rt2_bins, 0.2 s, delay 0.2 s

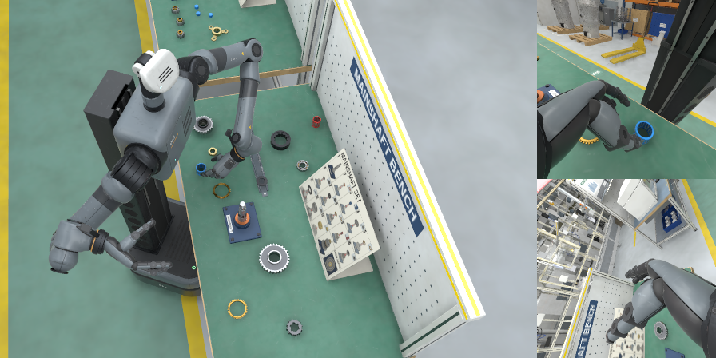R 261 -448 641, 73 68 -4, 62 -68 -39, 96, tips 17 -13 122, 29 106 123, 6 107 125, -18 107 121. L 171 109 83, -64 14 -76, 12 99 8, 40, tips 17 -8 124, 27 -85 125, 6 -44 75, -13 -40 67. Base. Camera 612 -867 1922, -9 48 -87, 95 30 6

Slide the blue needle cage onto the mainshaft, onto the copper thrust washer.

0 128 128 128 128 128 128 0 128 128 128 128 128 128 128 128 128 128 128 128 121 131 125 128 128 128 149 128 128 128 128 128 128 128 128 128 128 128 128 128 128 128
